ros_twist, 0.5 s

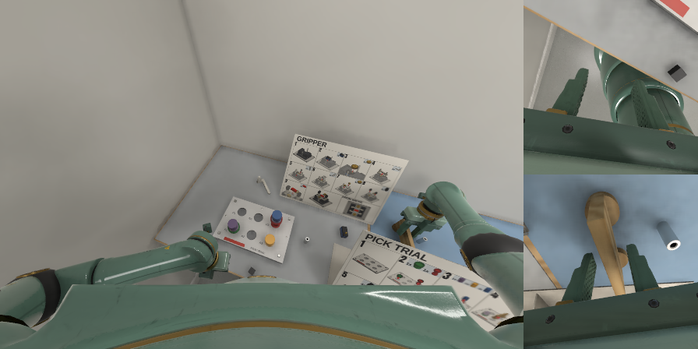R 325 -570 51, -25 7 -97, -20 -98 -1, 39. L 202 152 86, 0 1 -100, -7 -100 -1, 54. Base. Head 0 53. Camera 97 0 737, 60 0 -80, 0 -100 0

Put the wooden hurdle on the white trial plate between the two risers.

right_twist: {linear: {x: 0.000, y: 0.000, z: 0.015}, angular: {x: 0.00, y: 0.00, z: 0.00}}
right_gripper: {position: 0.000}
left_twist: {linear: {x: 0.000, y: 0.000, z: 0.000}, angular: {x: 0.00, y: 0.00, z: 0.00}}
left_gripper: {position: 0.054}
cmd_vel: {linear: {x: 0.000, y: 0.000}, angular: {z: 0.000}}
head: {pan: 0.00, tilt: 0.00}
